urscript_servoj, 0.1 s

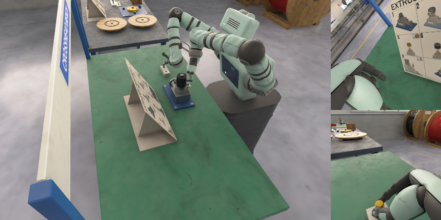R joints 126 65 -124 131 -142 135 3, 422 -340 57, 50 -50 -71, -71 -70 0, 3, tips 13 26 104, 14 48 106, 5 36 56. L joints 153 49 -103 110 -113 127 -80, 440 97 234, 6 -3 -100, -41 -91 1, 48, tips 13 2 105, 13 -81 105, 5 -37 62. Torso joints 153. Base. Camera 799 833 849, -22 -67 -71, -95 30 1
servoj([2.2077, 1.1326, -2.1678, 2.2823, -2.4827, 2.3476, 0.0606]) # right
rq_move(245) # right
set_thumb([0.013, 0.026, 0.104]) # right
set_index([0.014, 0.048, 0.106]) # right
set_middle([0.005, 0.036, 0.056]) # right
servoj([2.6783, 0.8631, -1.8058, 1.9247, -1.9640, 2.2175, -1.4046]) # left
rq_move(103) # left
set_thumb([0.013, 0.002, 0.105]) # left
set_index([0.013, -0.081, 0.105]) # left
set_middle([0.005, -0.037, 0.062]) # left
set_torso([0.153])
set_base([0.000, 0.000, 0.0000])

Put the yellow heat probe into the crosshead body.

rq_move(255) # right
set_thumb([0.014, 0.037, 0.101]) # right
set_index([0.015, 0.038, 0.102]) # right
set_middle([0.005, 0.036, 0.054]) # right
servoj([2.7002, 0.8995, -1.8368, 1.9487, -2.0001, 2.2858, -1.2007]) # left
set_thumb([0.014, 0.002, 0.104]) # left
